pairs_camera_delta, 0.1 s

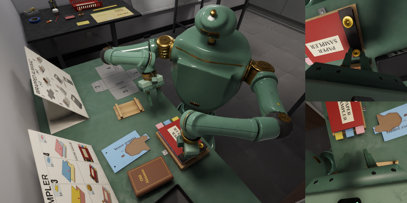R 13 -1 889, 20 89 42, -86 36 -36, 44. L 137 211 743, 1 68 73, 6 73 -68, 24. Base. Camera 773, 0 -68 -74

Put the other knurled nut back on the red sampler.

R: position x=+0 y=+0 z=+0 rotation rx=+0.1 ry=+0.0 rz=+0.1 | L: position x=+0 y=+3 z=+4 grip=-10
